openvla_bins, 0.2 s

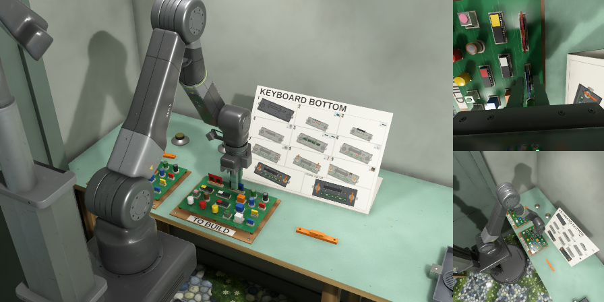R 30 97 1599, 2 82 57, 48 -51 72, 14. Base. Camera 1039, -2 -82 -57

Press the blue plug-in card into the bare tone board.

127 109 114 128 128 128 126 128 128 128
